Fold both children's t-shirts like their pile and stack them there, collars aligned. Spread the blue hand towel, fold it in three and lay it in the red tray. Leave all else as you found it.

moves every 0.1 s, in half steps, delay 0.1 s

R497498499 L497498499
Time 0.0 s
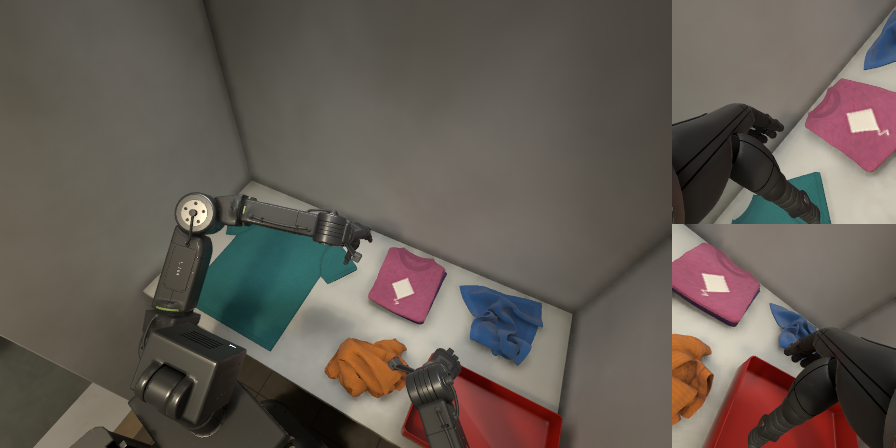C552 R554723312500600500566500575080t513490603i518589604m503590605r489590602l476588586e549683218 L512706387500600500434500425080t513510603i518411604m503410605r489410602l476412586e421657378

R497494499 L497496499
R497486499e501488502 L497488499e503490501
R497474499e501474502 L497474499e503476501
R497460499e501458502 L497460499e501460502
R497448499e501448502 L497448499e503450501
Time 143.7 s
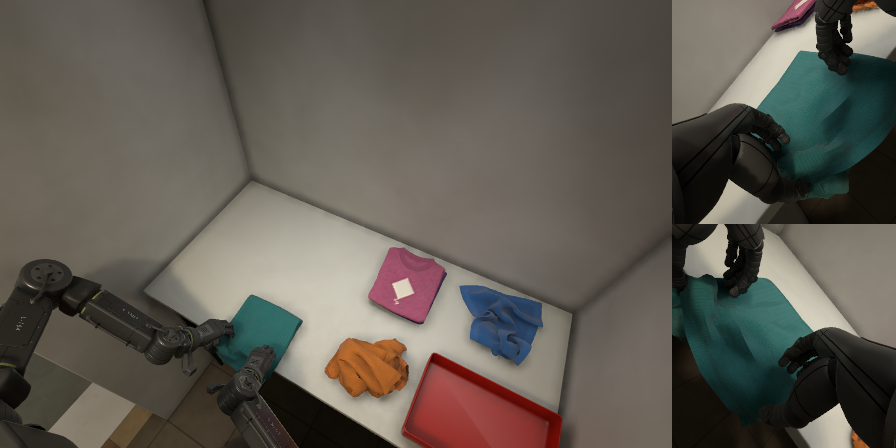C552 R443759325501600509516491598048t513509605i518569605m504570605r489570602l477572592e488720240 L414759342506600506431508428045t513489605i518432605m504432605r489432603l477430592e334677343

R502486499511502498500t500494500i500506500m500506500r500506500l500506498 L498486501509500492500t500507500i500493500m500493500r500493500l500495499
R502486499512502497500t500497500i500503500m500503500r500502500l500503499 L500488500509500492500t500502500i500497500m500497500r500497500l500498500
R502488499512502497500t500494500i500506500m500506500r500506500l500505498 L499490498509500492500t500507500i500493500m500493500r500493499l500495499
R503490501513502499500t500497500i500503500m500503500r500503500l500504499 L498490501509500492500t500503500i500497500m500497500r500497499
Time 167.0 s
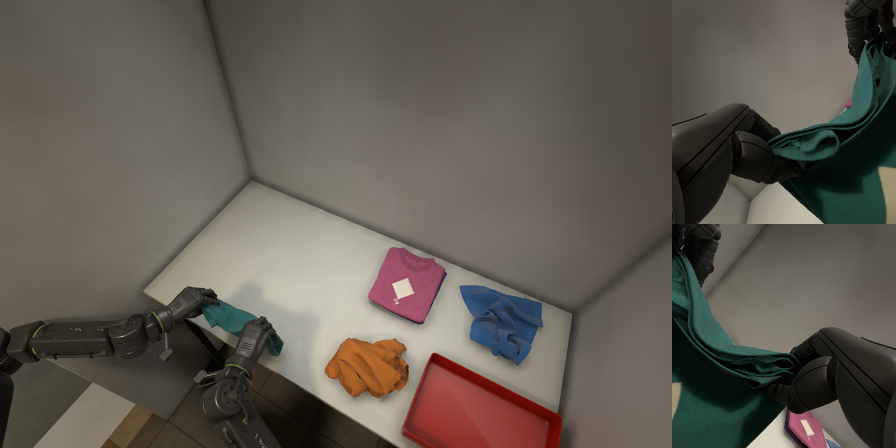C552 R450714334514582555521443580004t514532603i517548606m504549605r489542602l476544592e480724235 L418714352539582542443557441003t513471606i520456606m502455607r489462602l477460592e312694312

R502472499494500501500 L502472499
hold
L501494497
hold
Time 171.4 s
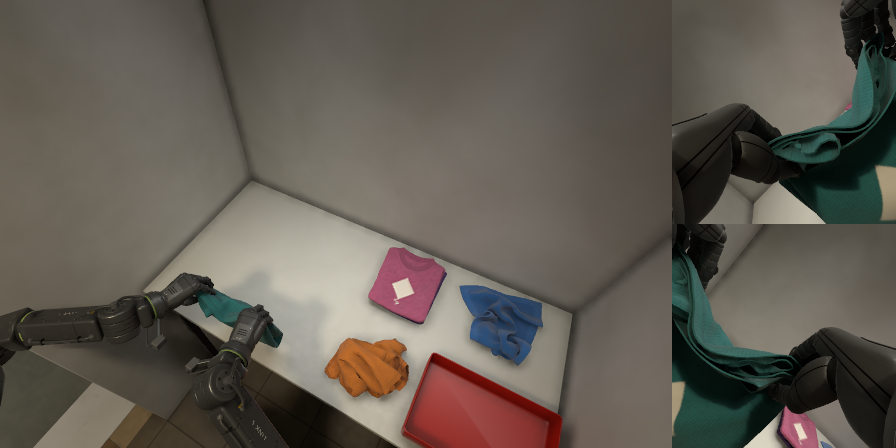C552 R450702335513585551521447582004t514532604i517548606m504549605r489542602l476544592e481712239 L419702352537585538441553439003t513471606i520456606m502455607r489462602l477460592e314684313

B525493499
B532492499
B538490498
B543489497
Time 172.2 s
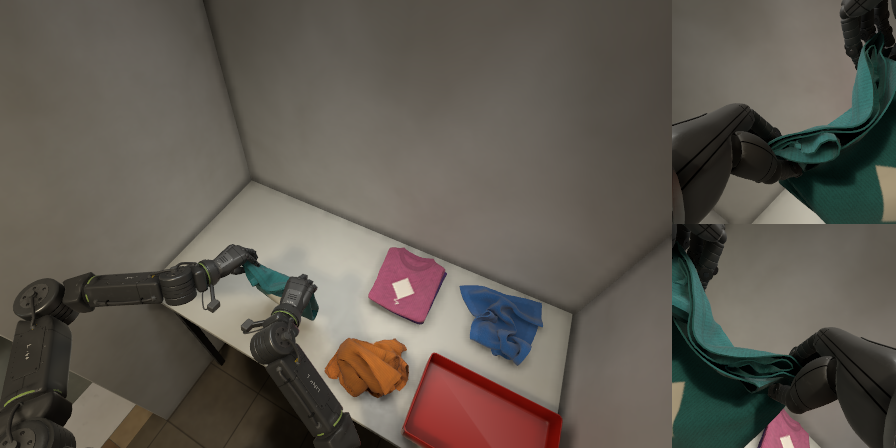C552 R474702355514585551522447582004t514532604i517548606m504549605r489542602l476544592e504712259 L443702373537585537440553440003t513471606i520456606m502455607r489462602l477460592e338684335

B558485497
B558484497
B558485497
B557485497
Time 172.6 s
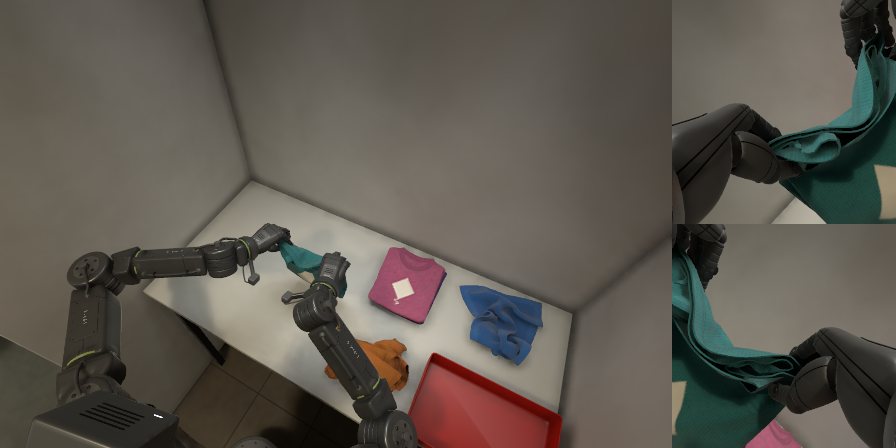C552 R497702373514585551523447582004t514532604i517548606m504549605r489542602l476544592e523712275 L466702392538585537440553440003t513471606i520456606m502455607r489462602l477460592e357684352

B555486497
B552486497
B548488498
B543489498
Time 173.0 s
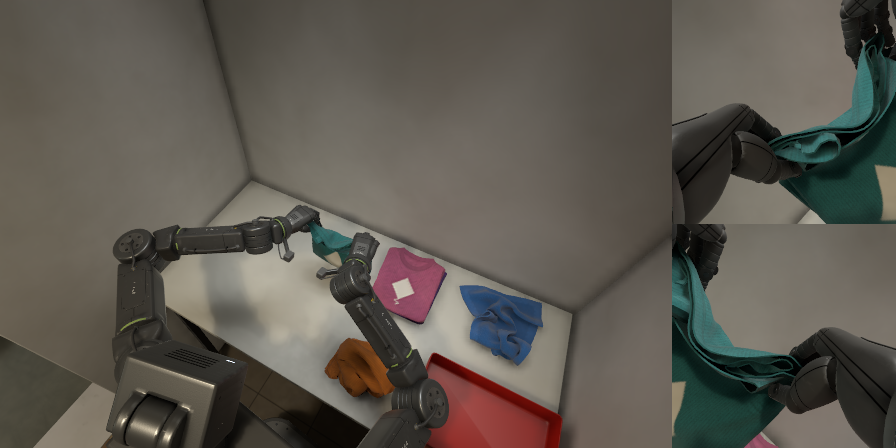C552 R516702388514585551524447582004t514532604i517548606m504549605r489542602l476544592e542712290 L485702407538585537439553441003t513471606i520456606m502455607r489462602l477460592e377684369

B538490498
B532491498
B526493499
B519495499
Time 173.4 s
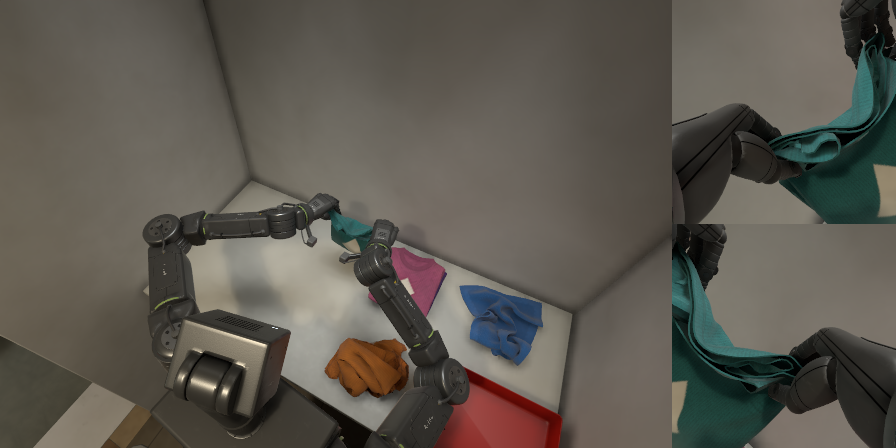C552 R529702398515585551524447582004t514532604i517548606m504549605r489542602l476544592e555712301 L498702417538585537439553441003t513471606i520456606m502455607r489462602l477460592e390684381

B513497499
hold
hold
hold
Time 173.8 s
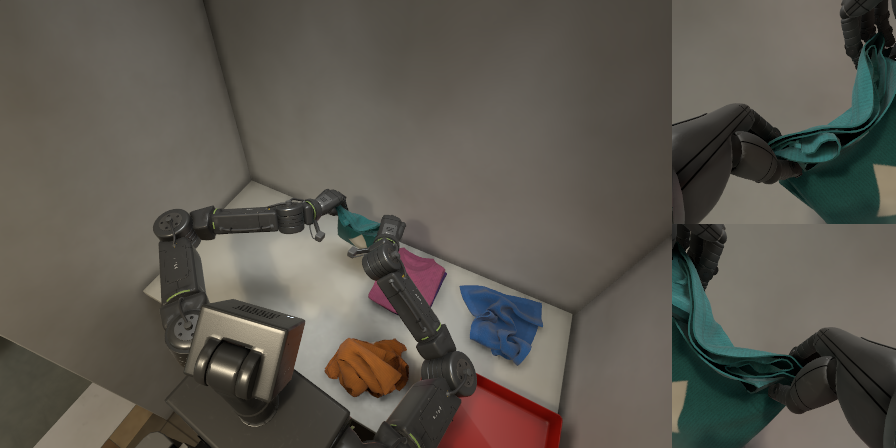C552 R533702401515585551524447581004t514532604i517548606m504549605r489542602l476544592e560712305 L502702420538585536439553441003t513471606i520456606m502455607r489462602l477460592e395684385

hold
hold
hold
hold
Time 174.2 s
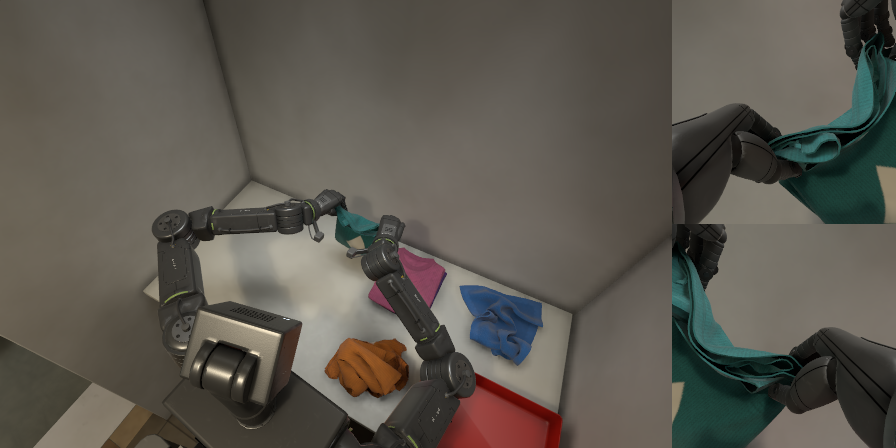C552 R532702401515585551524447581004t514532604i517548606m504549605r489542602l476544592e560712305 L501702420538585537439553441003t514471606i520456606m502455607r489462602l477460592e395684385

hold
hold
hold
hold
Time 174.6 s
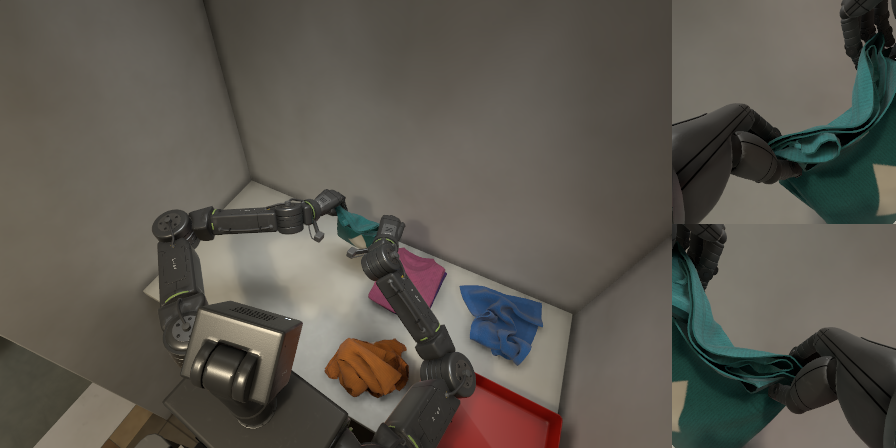C552 R532702401515585551524447581004t514532604i517548606m504549605r489542602l476544592e560712305 L502702420538585537439553441003t514471606i520456606m502455607r489462602l477460592e395684385

hold
hold
hold
hold
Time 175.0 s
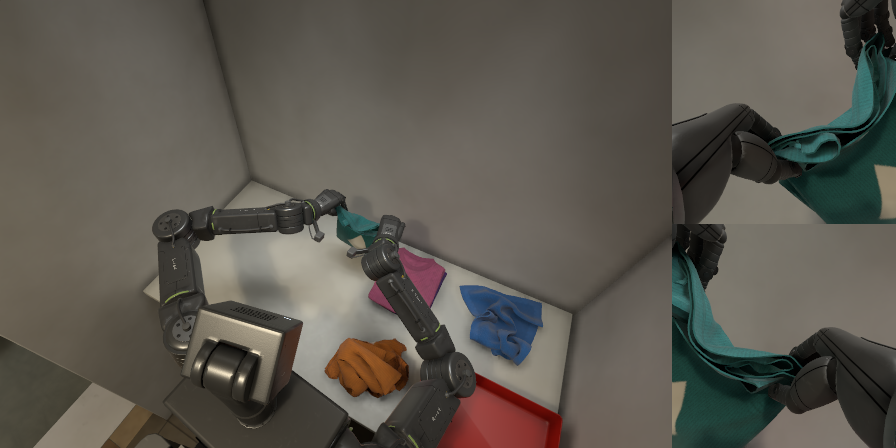C552 R532702401515585551524447581004t514532604i517548606m504549605r489542602l476544592e560712305 L502702420538585537439553441003t514471606i520456606m502455607r489462602l477460592e395684385

hold
hold
hold
hold
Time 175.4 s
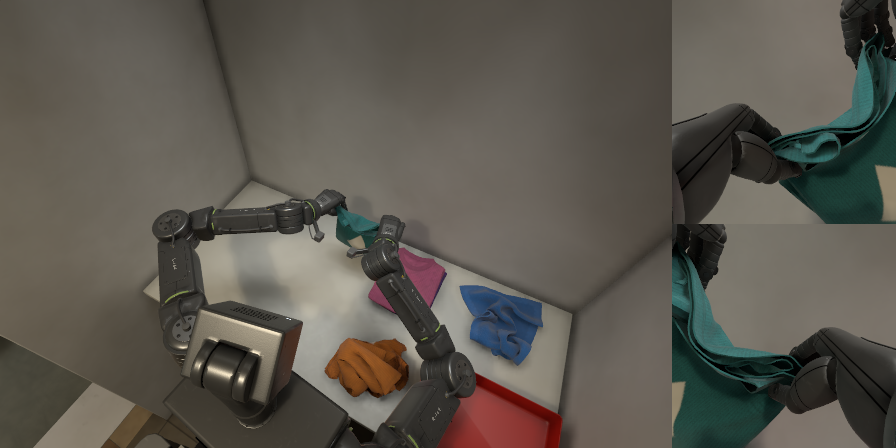C552 R532702401515585551524447581004t514532604i517548606m504549605r489542602l476544592e560712305 L502702420538585537439553441003t514471606i520456606m502455607r489462602l477460592e395684385

hold
hold
hold
hold
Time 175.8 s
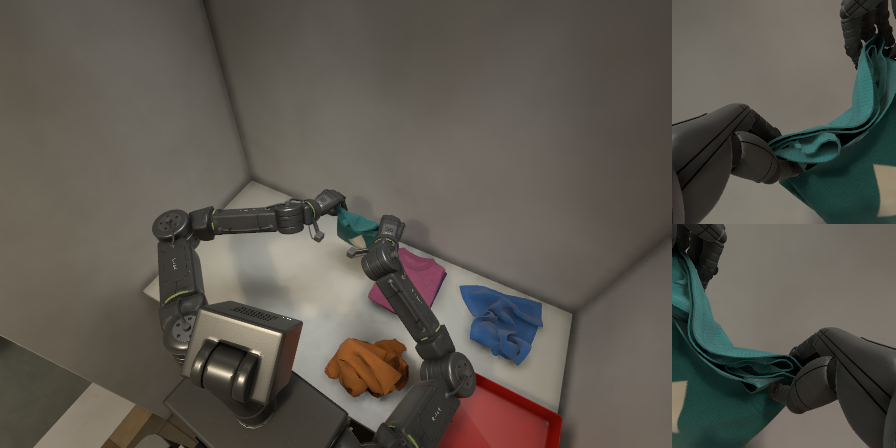C552 R532702401515585551524447581004t514532604i517548606m504549605r489542602l476544592e560712305 L502702420538585537439553441003t514471606i520456606m502455607r489462602l477460592e395684385

hold
hold
hold
hold
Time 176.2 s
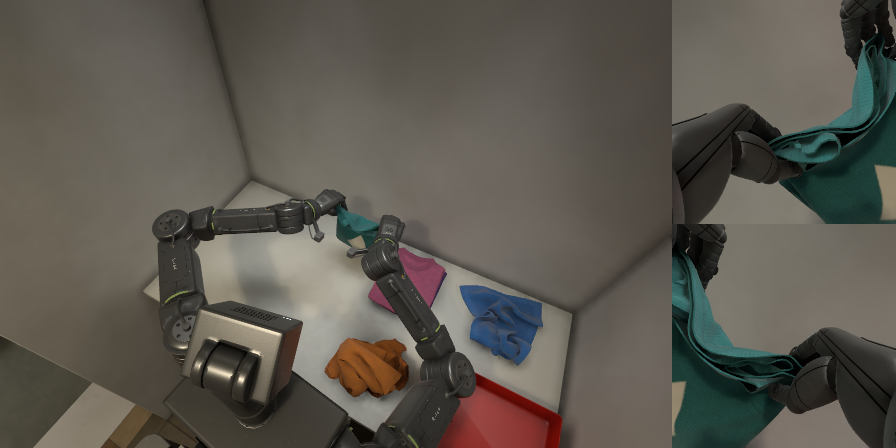C552 R532702401515585551524447581004t514532604i517548606m504549605r489542602l476544592e560712305 L502702420538585537439553441003t514471606i520456606m502455607r489462602l477460592e395684385

hold
hold
hold
hold
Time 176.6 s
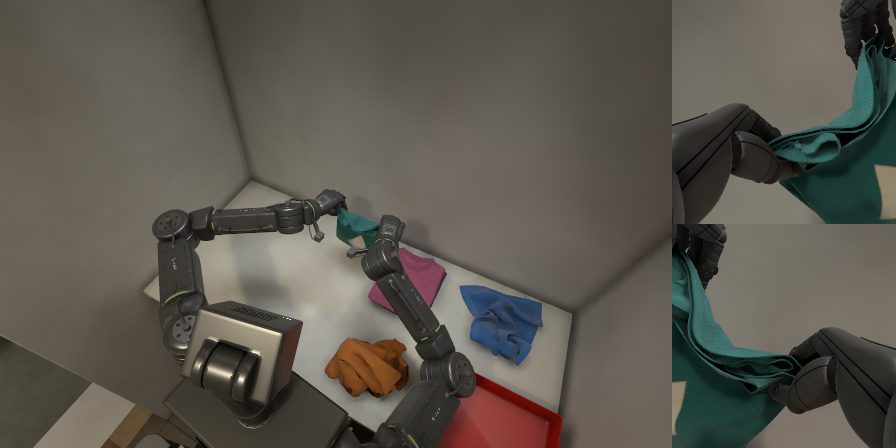C552 R532702401515585551524447581004t514532604i517548606m504549605r489542602l476544592e560712305 L502702420538585537439553441003t514471606i520456606m502455607r489462602l477460592e395684385

hold
hold
hold
hold
R509498487 L508498486
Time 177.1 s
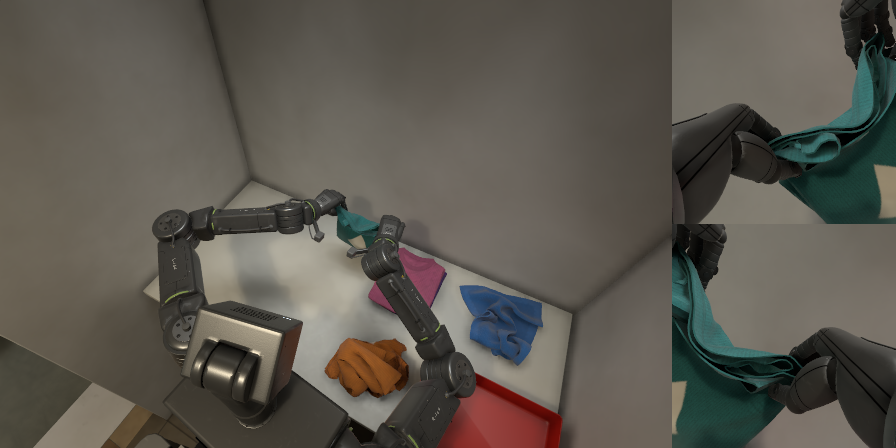C552 R532702401515585551524447581004t514532604i517548606m504549605r489542602l476544592e560712305 L502702420538585537439553441003t514471606i520456606m502455607r489462602l477460592e395684385

R516498476 L516498476
R526498462 L525498461
R535500450498498501500 L534498448499500503500
R537500442 L536498440
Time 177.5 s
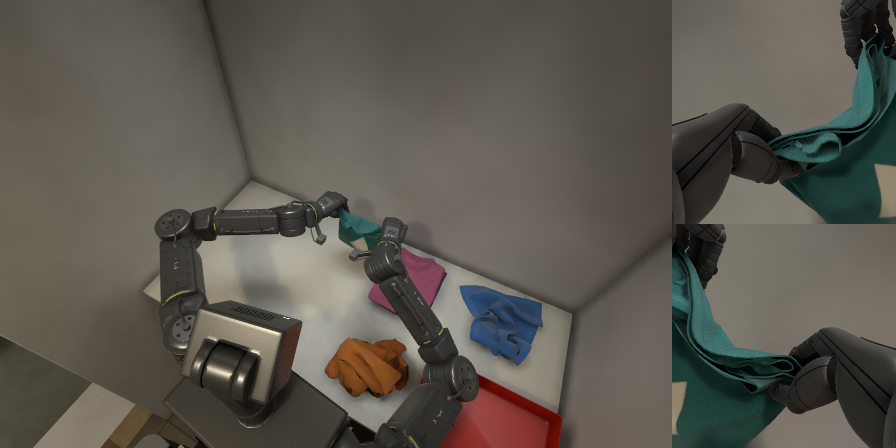C552 R534702399515585551524447581004t514532604i517548606m504549605r489542602l476544592e562713302 L503702418538585536439553441003t513471606i520456606m502455607r489462602l477460592e397684385

R537500439 L535500436498498501500
R535500438497498499500e536500449 L534500437498498501500
R533500439e543488445 L531500436
R531500440497498499500e548476441 L531500436498500504500
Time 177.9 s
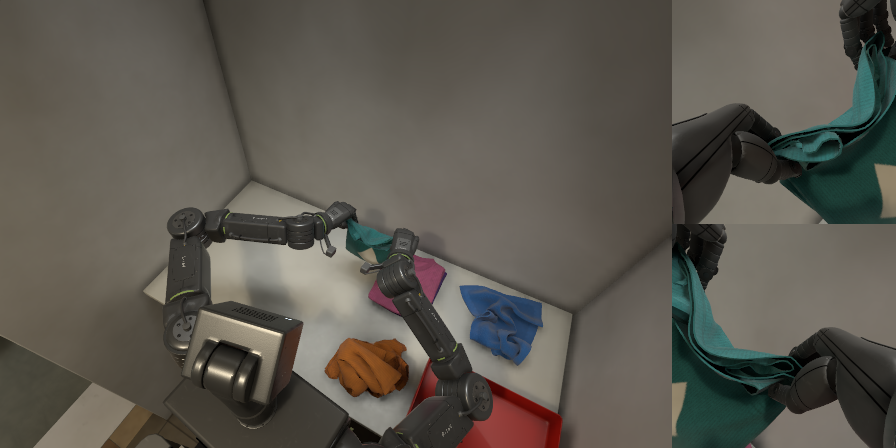C552 R540702390514585550524448582004t514532604i517548606m504549605r489542602l476544592e568715294 L509702408537585536439552440003t513471606i520456606m502455607r489462602l477460592e404685388

R530500439e551468438 L529500437
R527500438497498502500e549466434 L528500435498498504500
R527502438e540472435 L526502436e552494508
R525504437496498500500 L524504436e554484507
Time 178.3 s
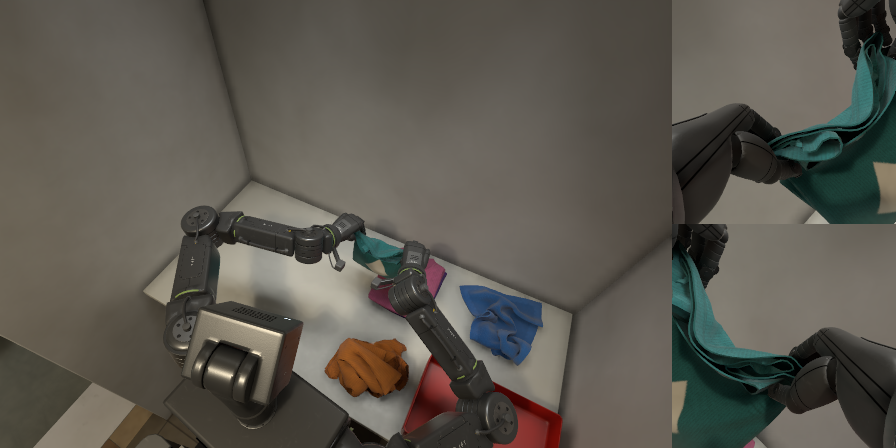C552 R546703378514586549523449583004t514532604i517548606m504549605r489542602l476544592e576710283 L515703397536586535438550439003t513471606i520456606m502455607r489462602l477460592e412685390

R524508436496498500500 L521506435498500501500e551470506
R521510435 L520510433497500502500e555442501
R519512436497498502500 L519512432e554406497
R516516436 L517516433498498504500e564384489
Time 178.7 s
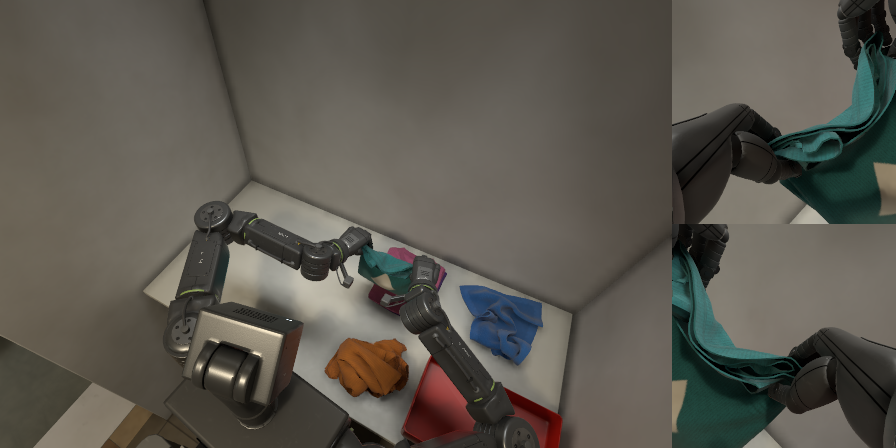C552 R550704368513587548522451584004t514532604i517548606m504549605r489542602l476544592e581708271 L519704386535587535438549438003t513471606i520456606m502455607r489462602l477460592e421681391

R515516437496500500500 L512516436498498504500e565374476
R511516446 L509514447e560394472
R508512457496498500500 L505512459e547420473
R503506475 L501506476498498501500e530456484
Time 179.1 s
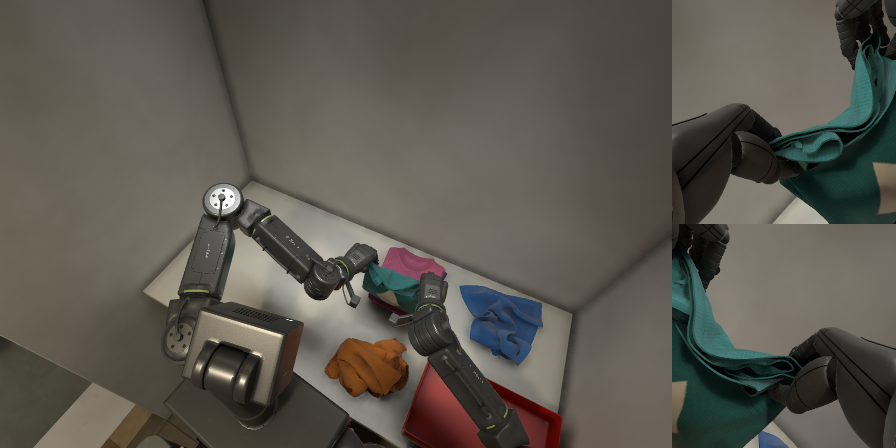C552 R553707357512588546522452585004t514532604i517548606m504549605r489542602l476544592e583707259 L522707375534588534438548437003t513471606i520456606m502455607r489462602l477460592e432661388

R500502488 L498502489e515480490
hold
hold
hold
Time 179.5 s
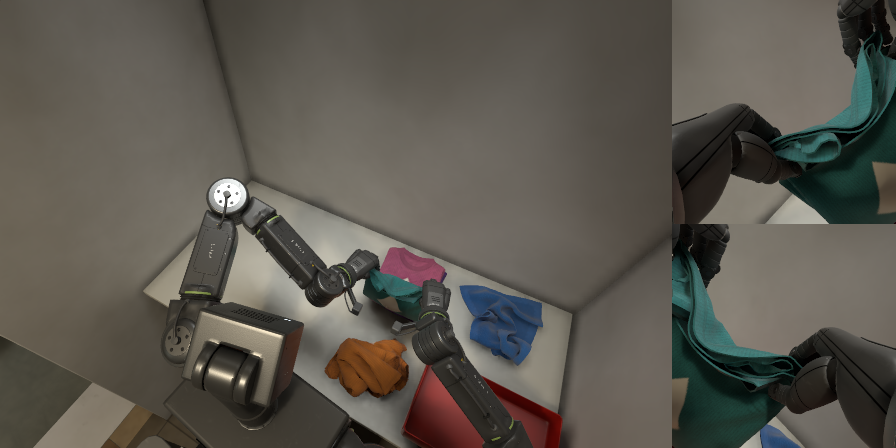C552 R554708354511588545521453586004t514532604i517548606m504549605r489542602l476544592e584706255 L522708372533588534439547437003t513471606i520456606m502455607r489462602l477460592e436655385

hold
hold
hold
L496500500
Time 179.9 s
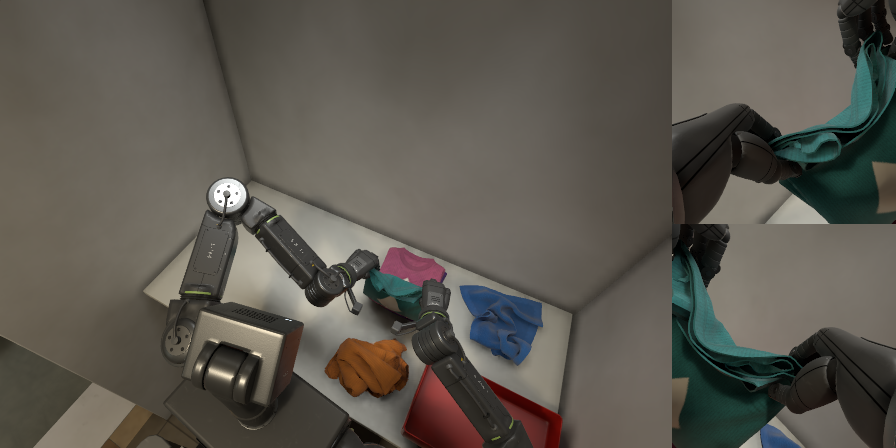C552 R554708354511588545521453586004t514532604i517548606m504549605r489542602l476544592e584706255 L522708372533588534439547437003t513471606i520456606m502455607r489462602l477460592e436655385

hold
R497498499
L496498498
hold
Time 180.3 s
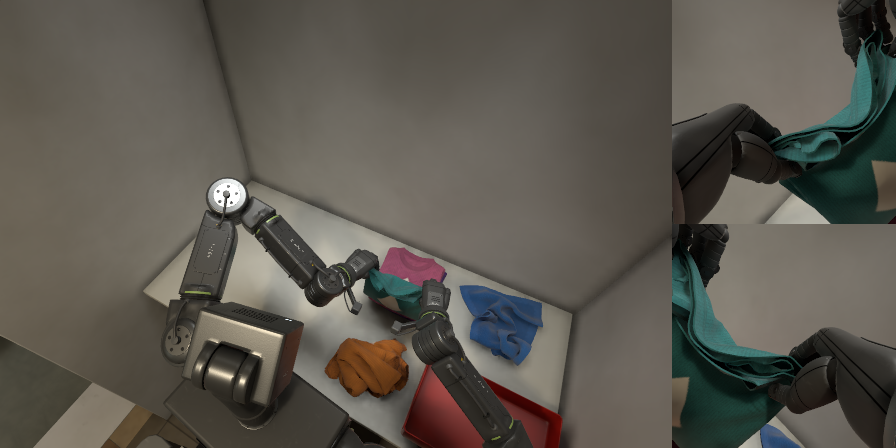C552 R554708354511588545521453586004t514532604i517548606m504549605r489542602l476544592e584706255 L522708372533588534439547437003t513471606i520456606m502455607r489462602l477460592e435655385

hold
hold
hold
hold
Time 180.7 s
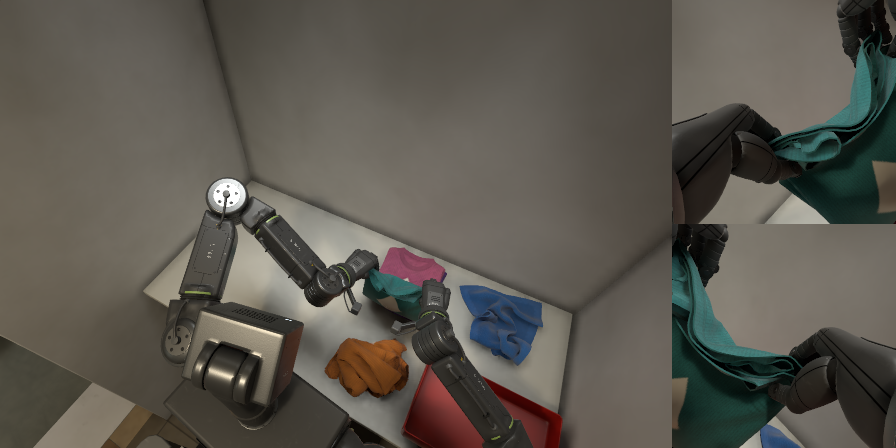C552 R554708354511588545521453586004t514532604i517548606m504549605r489542602l476544592e584706255 L522708372533588534439547437003t513471606i520456606m502455607r489462602l477460592e435655385

R498508501 L498508501e504500500
R499520503 L499518503498500501500e506498499
R503530508497500499500 L503530508498500504500e510504501
R506534513496500500500 L506534513496500505500e508512502
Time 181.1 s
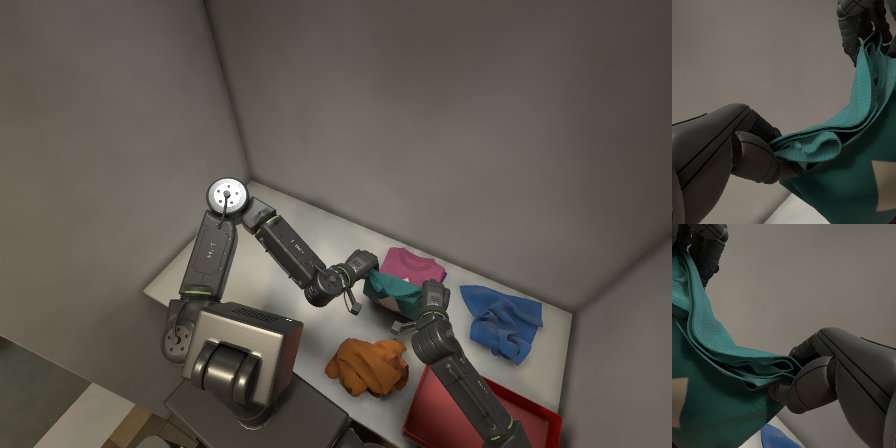C552 R554709354511588545521453586004t514532604i517548606m504549605r489542602l476544592e584707255 L522709372533588534439547436003t513471606i520456606m502455607r489462602l477460592e436655385

R510530524494500501500 L512530523496500505500e503516505
R516524533492500503500 L516524533494500506500e500514504
R521516541489502502500 L521516541493500507500e498510504
R523514545489502502500 L523514545493500507500e498506504
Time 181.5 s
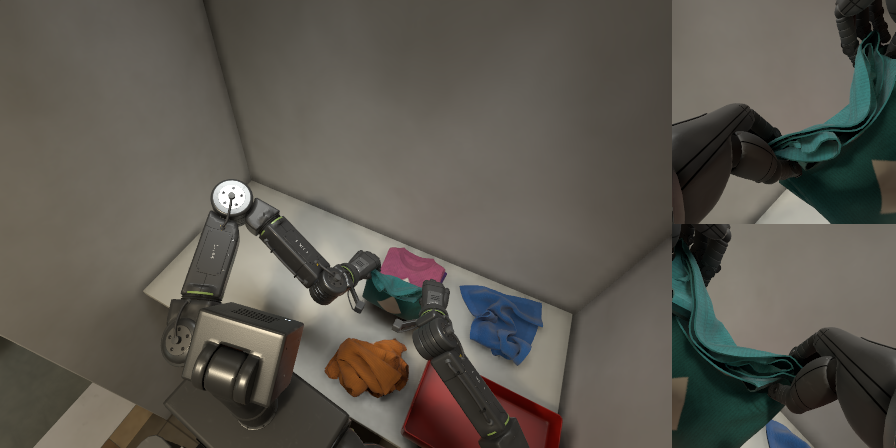C552 R555714357511590543522456587004t514532604i517548606m504549605r489542602l476544592e583709257 L524714375530590532437544436003t513471606i520456606m502455607r489462602l477460592e437657386

R524514546489500502500 L524514546493500507500e504510502
R523516545490500504500 L523516545493500507500e502508503
R522518543492500503500 L522518543493500507500e508512502
R521520541492500503500 L521520541493500504500e510510501
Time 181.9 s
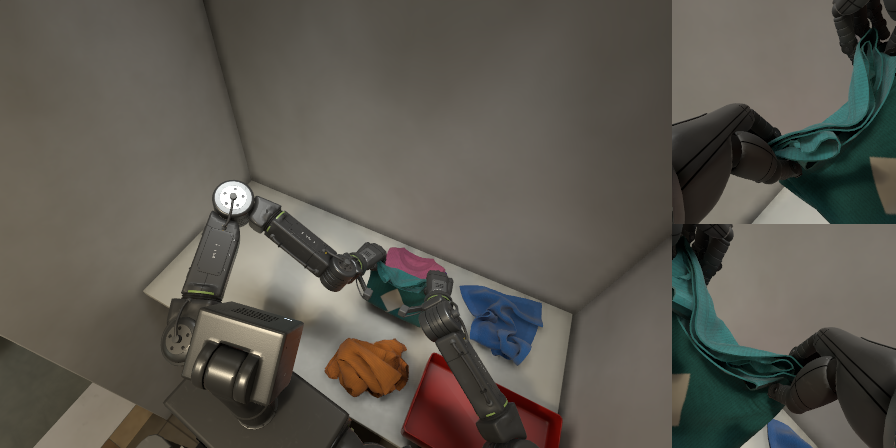C552 R560717365509592537523462590004t514532604i517548605m504549605r489542602l476544592e582709264 L528717383526592528436538434003t513471606i520456606m502455607r489462602l477460592e437659386

R520522539491500501500 L520522539493500504500
R522524538491500501500 L520524539494500506500
R519526538494500501500 L521526537494500506500
R519526538494500501500 L521526537496500505500
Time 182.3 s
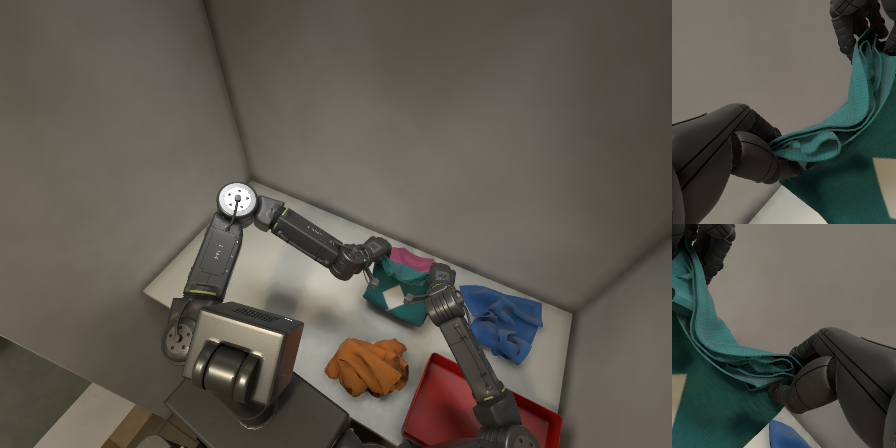C552 R564722373508595531523468592004t514532604i517548605m504549605r489542602l476544592e581709270 L532722391522595523434532432003t513471606i520456606m502455607r489462602l477460592e439660386

R520526535494500501500 L520528535495500503500
R520528535494500501500 L518528536495500503500
R518530533496500500500 L517530534
R516532533496500500500 L516532533498500504500
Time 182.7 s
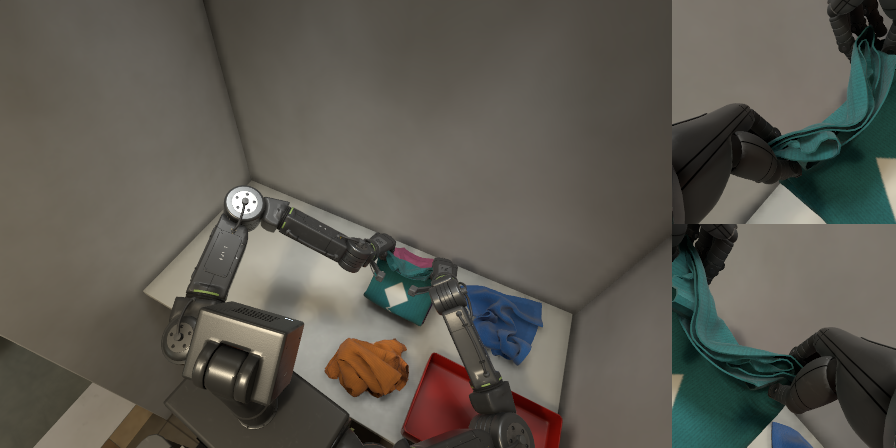C552 R568727380506596527523472593004t514532604i517548605m504549605r489542602l476544592e579710275 L536727397519596520433528431003t513471606i520456606m502455607r489462602l477460592e442664387

R515534531496500500500 L516534530498500504500e524516497
R515534531496500500500 L516534530496500505500
R515536528496502500500 L516536530
R515538528496502500500 L515536528497500502500
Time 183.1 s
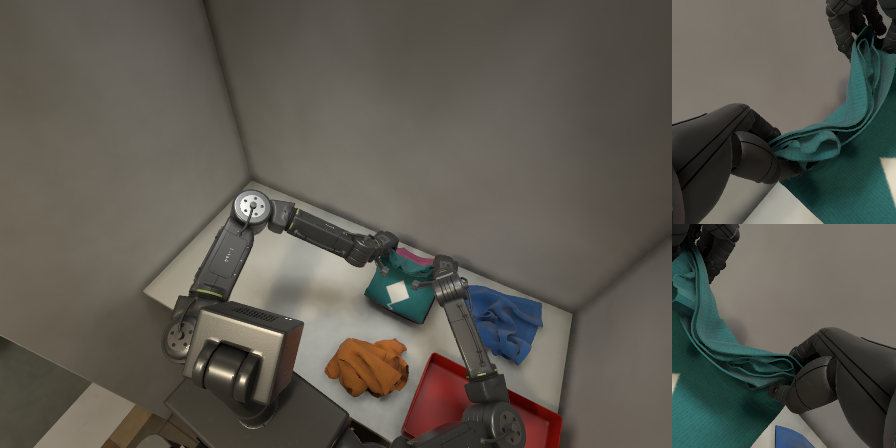C552 R571733385506597524523475594004t514532604i517548605m504549605r489542602l476544592e577711280 L539733403517597518433525430003t513471606i520456606m502455607r489462602l477460592e445667386

R514540527496500500500 L514538529497500502500
R514540527496500500500 L514538527497500502500
R513538525496500500500 L513540525498500504500
R513538525496500500500 L513540525498500504500
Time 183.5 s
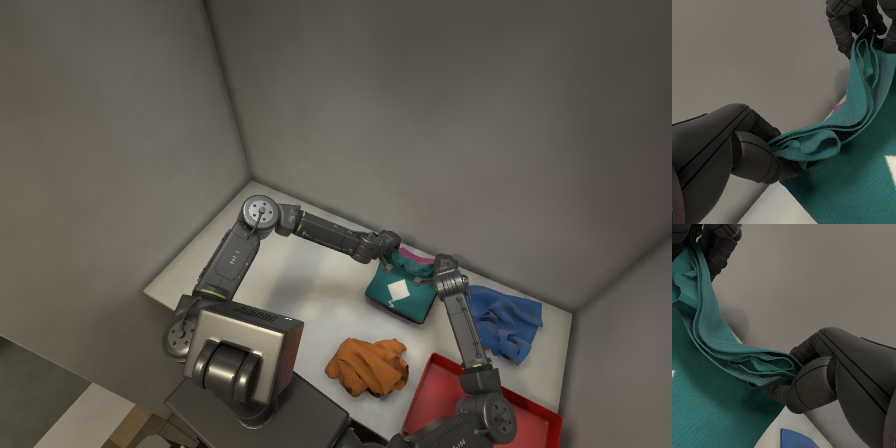C552 R574740390505598521524478595004t514532604i517548605m504549605r489542602l476544592e574712284 L542740408515598516432522430003t513471606i520456606m502455607r489462602l477460592e449672386

R512540523494500501500 L512542523498500504500
R512540523 L510540524497500502500e525528491
R509536518496500500500 L509536518497500502500e527522490
R506528513 L506526513
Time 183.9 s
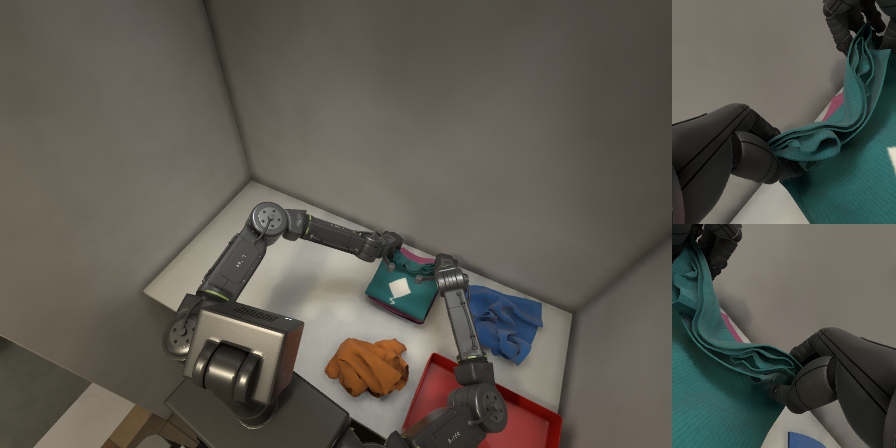C552 R576747395504598518524481595004t514532604i517548606m504549605r489542602l476544592e571713289 L544747412513598514432519429003t514471606i520456606m502455607r489462602l477460592e453677385

R501516506 L503516505498500501500
L499506503
hold
hold
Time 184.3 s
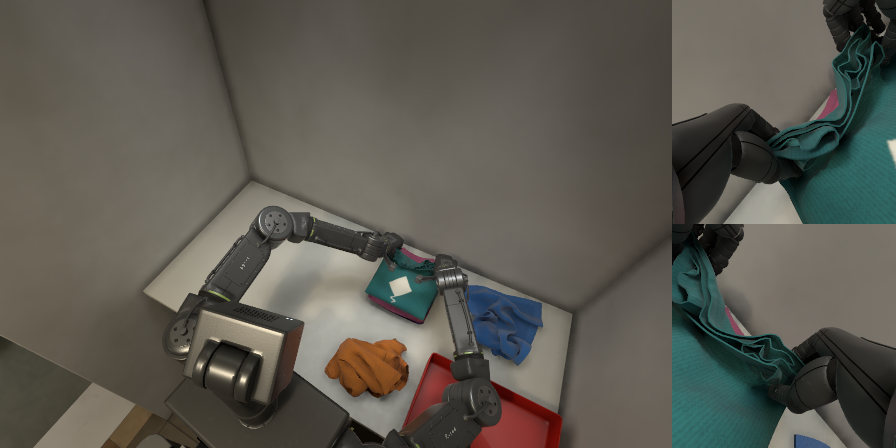C552 R577751397504598517524482596004t514532604i517548606m504549605r489542602l476544592e570714291 L545751414512598512432517429003t514471606i520456606m502455607r489462602l477460592e456679384

hold
hold
R499498498
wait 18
R499504503 L501504502
R501508506 L502508503
R503510508 L503510508
R505508508 L503510508
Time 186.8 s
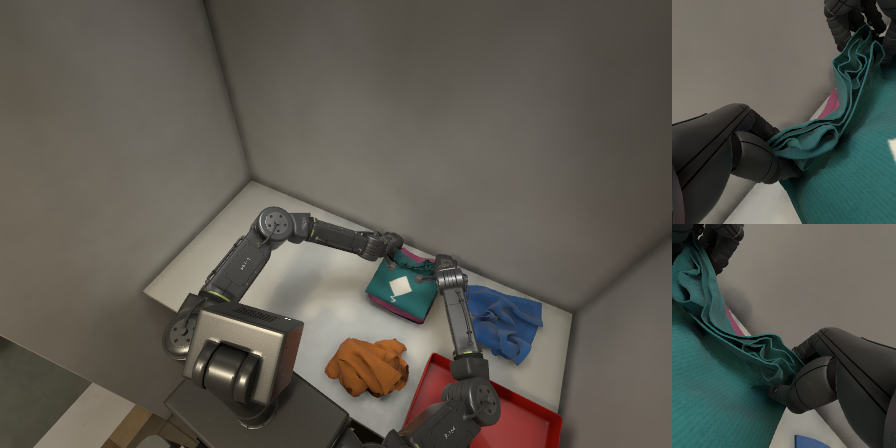C552 R577752397504598517524482595004t514532604i517548606m504549605r489542602l476544592e569714292 L546751415512598512432517429003t514471606i520456606m502455607r489462602l477460592e456679384

R504504507t500515494i500490496m500495498r500502500l500502500 L503506508502500499500t501477491i497511495m501506496r500497500l499497500
R503500505502500499500t499504499i500497499m500499500r500506500l499505500 L500502504503500498500t500486496i498505498m501504498r500496500l498494501
R501498502506500499500t498492501i500506500m500507500r500513500l500510500 L501500502505500497500t499500498i499496499m501496498r500490500l500489500
R498498501508500497500t498496501i500502500m500502500r500507500l500507500 L501498502504500495500t499497499i499501499m501500499r500494500l500496499
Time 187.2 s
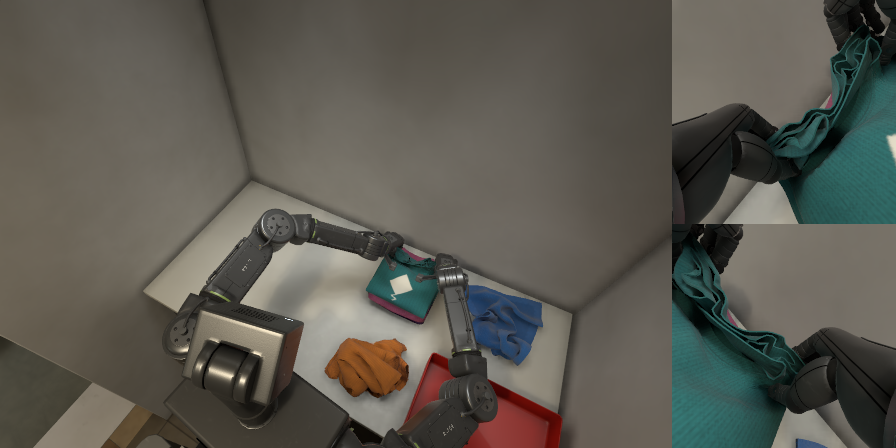C552 R578753398504598517524482595005t514532604i518549606m503549606r489544602l476546592e568714293 L546753416513598513432518429003t514470606i519454607m503454607r489460602l476458592e457681383

R498498501508500497500t498490500i500507499m500507499r501508500l501509500 L500498500506500494500t498502498i499495498m501495498r500491500l500494500
R500498500508500497500t499495500i500502499m500501499r500502500l501504500 L500496500507500493500t498499499i499499498m500498499r500497500l500497500
R500496500511500498500t499489500i500506500m500506500r500507500l501508500 L500496500509500492500t498505499i499493498m500492499r500492500l500493500
R501496502512500497500t499493500i500502500m500502500r500503500l500503500 L499498503509500492500t499503499i499496499m500497500r500497500l501496500
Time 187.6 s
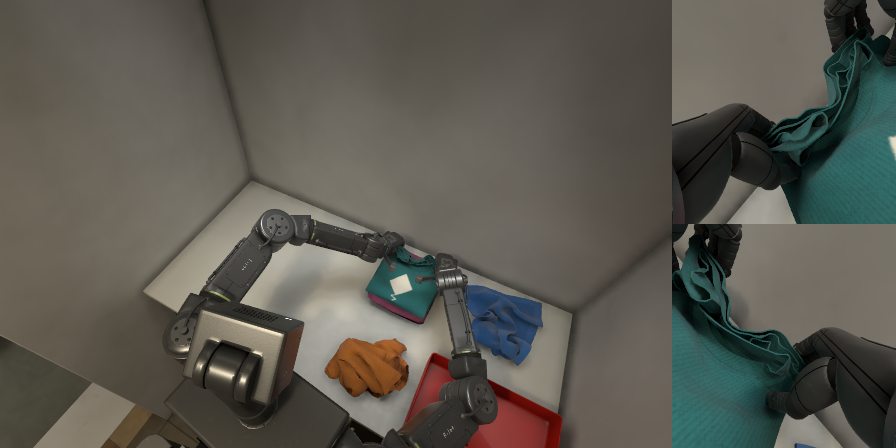C552 R578753399505597522524478595019t513524604i518555605m503555605r489555602l477556592e568715292 L547752417516597516432522430010t513472605i518449605m504450605r489450602l476450592e456682384

R501496506514500496500t499488499i500507500m500507500r500508500l500508500 L503498508510500489500t499509498i499491499m500493500r500492500l500493500
R506498513518500496500t500494500i500503500m500503500r500503500l500503500 L506498513513500487500t499507499i500497501m500497501r500496500
R510498520522500493500t500493500i500504500m500504500r500504500l500504500 L512496519515500483500t500512499i501493501m500492500r500491500l500491500
R513498525525500494500t500497500i500501500r500501500l500501500 L517498523519500481500t500506501i501497501m500495500r500494500
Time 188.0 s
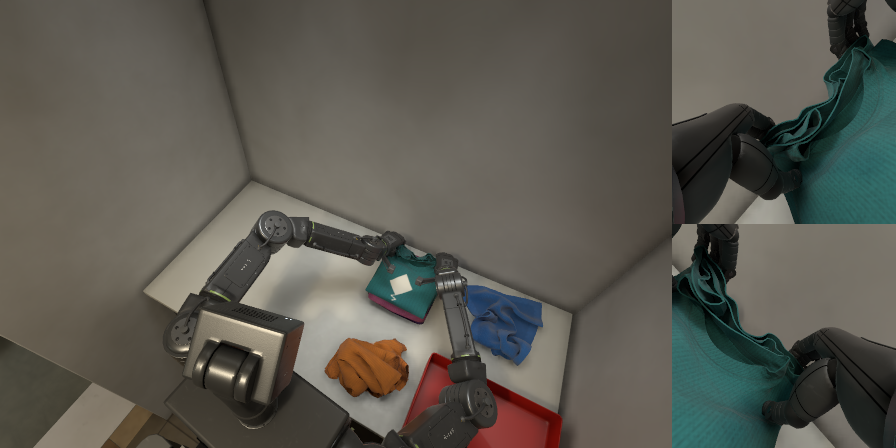C552 R579752401507595529523470592035t512514604i518561605m503561605r489561602l477563592e568717291 L548752418521595522434530431024t512479603i517442604m503443605r489443602l476443592e455684384

R515498528525500494500t500499500 L520498528517500482500t501504501i500497501
R516500533522500493500t500506500i500498500m500499500r500496500l500496500 L519500531517500485500t500499501
R516502533518500496500t501515499i500494499m500496499r500494500l500494500 L519502531513500487500t501495500i500502500m500502500r500506500l500506500e520530487
R516502533514500496500t502522496i499490498m500494499 L519502531511500491500t501490499i500505499m500503500
